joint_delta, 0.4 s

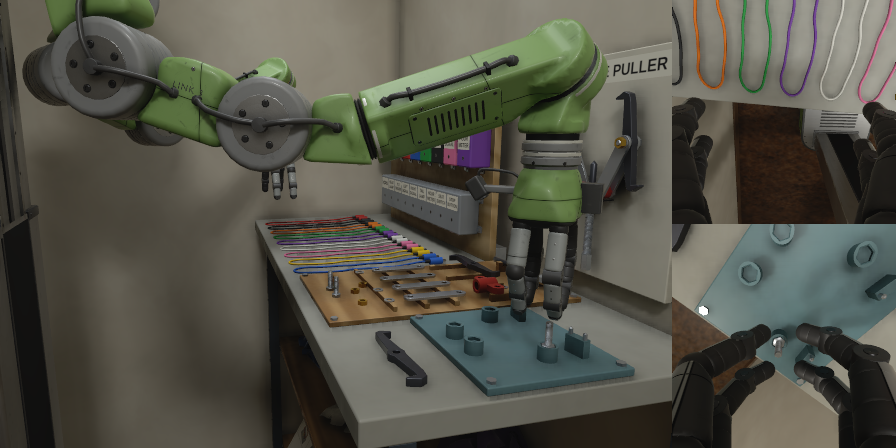R joints 21 9 50 49 129 137 68, 540 -375 68, 0 1 -100, 78 63 0, 20, tips 18 -18 147, 18 18 146, -18 16 146, -18 -16 146. L joints 27 -36 89 62 64 -152 127, 394 354 119, 0 0 -100, 0 -100 0, 126, tips 18 74 147, 18 -74 147, -18 -74 147, -18 74 147. Torso joints 769. Base. Camera 153 -828 259, 30 94 -18, 95 -31 -1

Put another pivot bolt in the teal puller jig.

R385275612658431591541501t500500500i500500500m500501500r500499500 L499501500499500500500500 B500500500
